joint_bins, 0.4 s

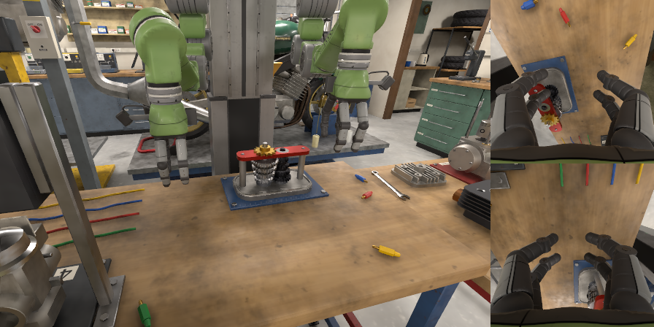R joints 12 -35 88 59 122 145 -70, 429 -273 121, 0 0 -100, -100 1 0, 40, tips 19 -28 146, 18 28 147, -18 28 146, -18 -28 147. L joints -15 -26 94 48 112 158 -67, 453 94 175, -1 -1 -100, 97 -24 0, 74, tips 18 45 146, 18 -45 146, -18 -45 146, -18 45 147. Torso joints 738. Base. Camera 909 -244 363, -87 22 -43, 25 97 0

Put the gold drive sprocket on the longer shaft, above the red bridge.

128 127 128 128 128 128 128 82 128 128 128 128 128 128 128 128 128 128 128 128 139 137 126 120 131 125 120 151 128 128 128 128 128 128 128 128 128 128 128 128 128 128 128 128
